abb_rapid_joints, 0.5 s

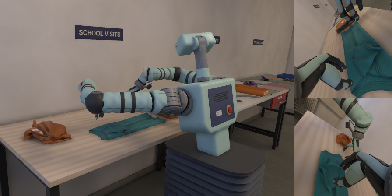R joints 108 24 -69 101 92 -85 78, 436 155 962, 0 -2 -100, 64 77 -2, 34, tips 13 16 105, 18 63 106, 3 62 106. L joints 70 79 -51 95 132 -74 -19, 550 279 894, -2 3 -100, -40 92 3, 33, tips 13 -16 104, 18 -62 106, 3 -63 105. Torso joints 161. Base. Camera -547 1063 1336, 67 -71 -24, -72 -69 5
T_ROB_R: MoveAbsJ [108.2,24.2,-68.8,101.5,92.4,-84.7,78.2], vmax, fine, tool0;
T_ROB_R: g_MoveTo 34.2;
T_ROB_R: Set_thumb [12.9,15.7,105.0];
T_ROB_R: Set_index [18.0,62.7,105.5];
T_ROB_R: Set_middle [3.0,62.2,105.6];
T_ROB_L: MoveAbsJ [69.5,78.9,-51.2,94.6,131.8,-73.7,-19.2], vmax, fine, tool0;
T_ROB_L: g_MoveTo 33.5;
T_ROB_L: Set_thumb [12.8,-16.4,104.1];
T_ROB_L: Set_index [17.9,-62.3,105.5];
T_ROB_L: Set_middle [3.3,-62.7,105.1];
Set_torso [161.1];
Set_base [0.0,0.0,0.0];

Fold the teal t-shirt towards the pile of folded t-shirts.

T_ROB_R: MoveAbsJ [101.5,8.2,-68.9,81.2,85.9,-72.4,51.5], vmax, fine, tool0;
T_ROB_R: g_MoveTo 33.8;
T_ROB_R: Set_thumb [13.1,15.6,105.0];
T_ROB_R: Set_index [17.9,62.1,105.5];
T_ROB_L: MoveAbsJ [68.5,73.3,-50.2,85.3,137.3,-80.2,-31.6], vmax, fine, tool0;
T_ROB_L: g_MoveTo 33.6;
T_ROB_L: Set_thumb [13.0,-16.5,104.1];
T_ROB_L: Set_index [17.9,-62.4,105.5];
Set_base [-0.1,0.0,0.0];
